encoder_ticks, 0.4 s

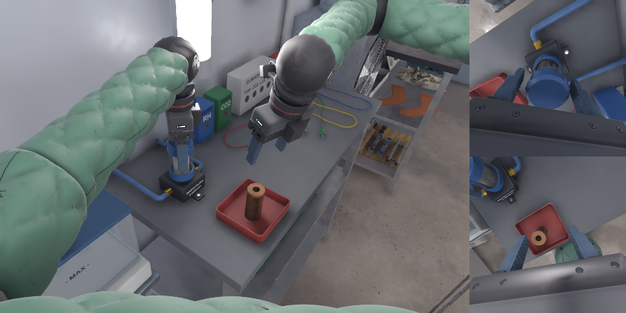R joints 85 28 -87 127 -106 100 -65, 581 22 162, 24 -7 -97, -29 -96 0, 68. L joints 85 37 -89 105 85 -89 118, 755 90 109, 0 0 -100, 77 -64 0, 76. Torso joints 651. Base. Camera 355 485 562, 42 -65 -64, -81 -58 6
3017,2363,1063,3497,838,3185,1306,68,3010,2468,1035,3241,3014,1038,3392,76,651,0,0,2048

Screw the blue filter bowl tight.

3017,2363,1063,3497,838,3185,1306,68,3004,2468,1043,3243,3009,1033,3529,44,650,0,0,2048
